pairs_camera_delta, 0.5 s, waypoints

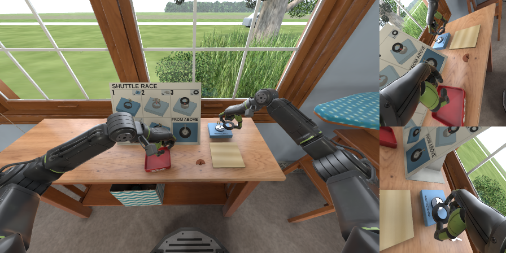R 203 -5 657, 0 74 68, -77 -43 47, 32, tips 16 15 108, 16 79 109, 6 45 63, -10 43 56, -22 42 51. L -98 100 520, 0 73 68, -69 49 -53, 7, tips 18 -31 107, 18 -63 108, 6 -44 74, -10 -40 66, -21 -39 60. Base. Camera 507, 0 -74 -68

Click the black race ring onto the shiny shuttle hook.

R: position x=-36 y=-10 z=+17 rotation rx=+0.3 ry=-7.5 rz=-7.0 grip=-15 thumb thumb_x=+0 thumb_y=+9 thumb_z=-2 index index_x=+1 index_y=-9 index_z=-2 middle middle_x=+0 middle_y=-1 middle_z=+1 ring ring_x=+0 ring_y=+0 ring_z=+0 little little_x=+0 little_y=+0 little_z=+0 | L: position x=+0 y=+0 z=+0 rotation rx=+0.0 ry=+0.0 rz=+0.0 grip=+1 thumb thumb_x=+0 thumb_y=+0 thumb_z=+0 index index_x=+0 index_y=+0 index_z=+0 middle middle_x=+0 middle_y=+0 middle_z=+0 ring ring_x=+0 ring_y=+0 ring_z=+0 little little_x=+0 little_y=+0 little_z=+0 | base forward=+0 left=+0 turn_left=+0.0
